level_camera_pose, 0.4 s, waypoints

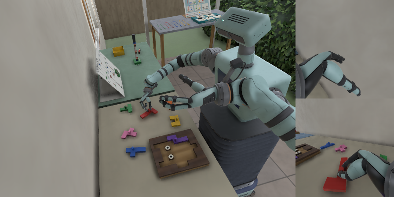R -74 802 846, 34 66 -67, -89 0 -46, 3, tips 13 27 105, 13 49 105, 6 37 57. L 41 299 396, -79 -8 60, 61 -16 78, 81, tips 13 10 103, 18 -89 104, 3 -89 105. Base. Camera 848, -6 64 77, 100 10 0
R482701462534566433411500454003t500500500i500500500m500500500 L510575349421492560561484578081t500500500i500500500m500500500 B500500500

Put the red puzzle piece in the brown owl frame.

R482693462534566433411500454000t500508498i501492497m500500497
